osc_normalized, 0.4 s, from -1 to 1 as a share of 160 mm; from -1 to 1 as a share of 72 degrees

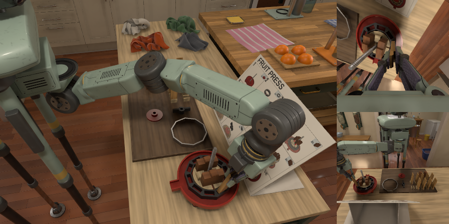R 581 -510 163, -6 13 -99, 12 -98 -13, 11. Base. Camera 301 -699 702, 30 64 -71, 91 -42 0

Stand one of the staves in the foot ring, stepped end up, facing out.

[-0.028, 0.047, -0.047, -0.060, -0.033, 0.000, 0.99, 0.000, 0.000, 0.000]
